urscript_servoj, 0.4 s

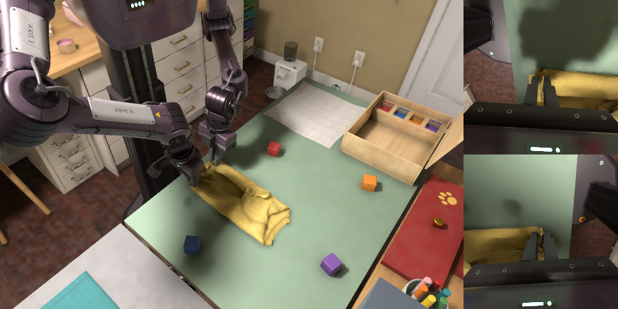R joints 71 25 -125 106 -42 -24 65, 283 -50 17, -2 16 -99, -99 -13 0, 9. L joints -21 14 -26 110 -42 -76 -11, 261 49 17, 2 -16 -99, 99 14 0, 9. Torso joints 855. Base. Camera 832 -352 759, -54 44 -72, 64 77 -1
servoj([1.2426, 0.4338, -2.1886, 1.8561, -0.7292, -0.4249, 1.1395]) # right
rq_move(233) # right
servoj([-0.3692, 0.2357, -0.4468, 1.9170, -0.7375, -1.3181, -0.1990]) # left
rq_move(234) # left
set_torso([0.855])
set_base([0.000, 0.000, 0.0000])

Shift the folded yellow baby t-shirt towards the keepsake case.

servoj([1.2410, 0.4242, -2.1863, 1.8482, -0.7443, -0.4253, 1.1494]) # right
rq_move(245) # right
servoj([-0.3676, 0.2217, -0.4373, 1.9085, -0.7479, -1.3307, -0.2025]) # left
rq_move(246) # left
set_base([0.000, 0.000, 0.0001])
